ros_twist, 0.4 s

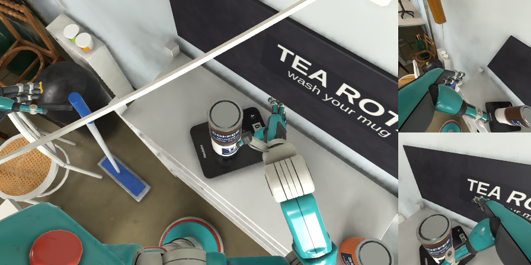R 287 -299 301, 48 53 -70, 73 -68 -1, 63, tips 10 -24 70, 14 87 70, 3 88 71, -8 88 69, -21 83 54. L 325 59 429, 21 -81 -55, -80 -47 38, 63, tips 10 8 81, 14 -69 82, 3 -70 83, -8 -70 80, -19 -69 68. Camera 90 -221 839, 33 5 -94, -9 -99 -8

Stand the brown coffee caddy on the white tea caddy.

right_twist: {linear: {x: -0.006, y: -0.004, z: 0.009}, angular: {x: 0.00, y: 0.00, z: 0.00}}
right_gripper: {position: 0.063}
right_thumb: {thumb_x: 0.000, thumb_y: 0.000, thumb_z: 0.000}
right_index: {index_x: 0.000, index_y: 0.000, index_z: 0.000}
right_middle: {middle_x: 0.000, middle_y: 0.000, middle_z: 0.000}
right_ring: {ring_x: 0.000, ring_y: 0.000, ring_z: 0.000}
right_little: {little_x: 0.000, little_y: 0.000, little_z: 0.000}
left_twist: {linear: {x: 0.001, y: -0.001, z: 0.000}, angular: {x: 0.00, y: 0.00, z: 0.00}}
left_gripper: {position: 0.063}
left_thumb: {thumb_x: 0.000, thumb_y: 0.000, thumb_z: 0.000}
left_index: {index_x: 0.000, index_y: 0.000, index_z: 0.000}
left_middle: {middle_x: 0.000, middle_y: 0.000, middle_z: 0.000}
left_ring: {ring_x: 0.000, ring_y: 0.000, ring_z: 0.000}
left_little: {little_x: 0.000, little_y: 0.000, little_z: 0.000}
